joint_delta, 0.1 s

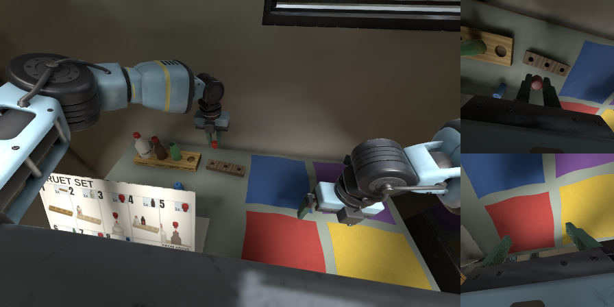R joints 126 49 -122 134 -91 69 -98, 330 -205 983, 0 0 -100, 0 -100 0, 110. L joints 114 17 -117 68 108 -71 45, 579 133 966, 0 -2 -100, -1 -100 2, 23. Torso joints 486. Base. Head 8 48. Camera 133 11 1407, 66 9 -74, 14 -99 0

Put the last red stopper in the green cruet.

R499499500499500500500500 L523550498517507482463478
